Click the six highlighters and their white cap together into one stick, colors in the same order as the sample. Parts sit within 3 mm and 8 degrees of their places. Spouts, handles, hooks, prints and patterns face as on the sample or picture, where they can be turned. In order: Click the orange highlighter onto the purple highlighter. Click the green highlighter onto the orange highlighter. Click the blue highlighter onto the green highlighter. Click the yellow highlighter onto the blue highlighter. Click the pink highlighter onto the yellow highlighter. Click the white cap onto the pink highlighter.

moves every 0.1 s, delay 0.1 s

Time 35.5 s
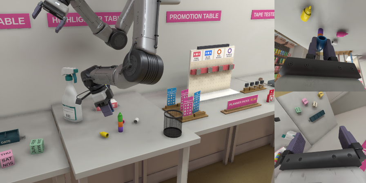C520 R403522510454573449417444495094e472545568 L471615488542591497507500600021e503550432

L508489502500492483500
L507488502501492484500e492500502
L507488502501492484500e485496496
L507489502501492483500e482495492
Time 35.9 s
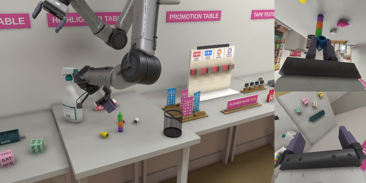C520 R403522510454573449417444495094e472545569 L474610489563578504494499600021e500550432

L507489503502491483500e482494491
L507488503503491483500e483494491
L506489503503492483500e484493491
L505490503503492483500e485494492
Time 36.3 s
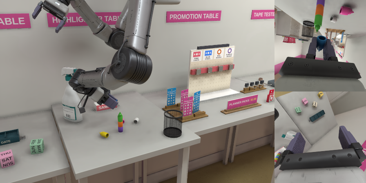C520 R403522510454573449417444495094e472545569 L477605491579559515482500598021e493547429

L505490503504491484500e487493492
L506490503505491484500e493495495
L505492503505492484500e497499499
L505495503506492484500e496500500
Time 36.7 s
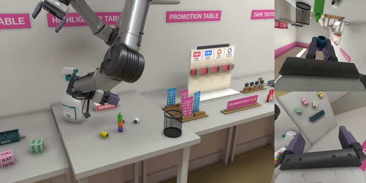C520 R403522509454573449417444495094e472545569 L479601492588537529469500595021e489546427

L504498503506492484500e498501504
L502502502506492485500
L502508503505493489500
L502511502504495493500
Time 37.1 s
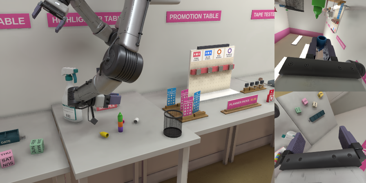C520 R403522510454573449417444495094e472545569 L480600493590516540459500591021e489546429

L501508500502498496500
hold
hold
hold
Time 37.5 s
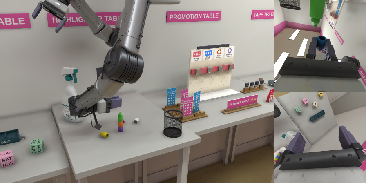C520 R403522510454573449417444495094e472545569 L481603493589508545455500589021e489548432

L502502493
L504505487500500501500
L505509488
L503511494
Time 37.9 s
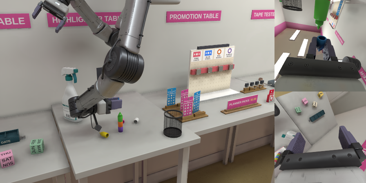C520 R403522510454573449417444495094e472545569 L482605490589509545455500589021e490547431

L501512499
L500512499
L500512499
L500510500
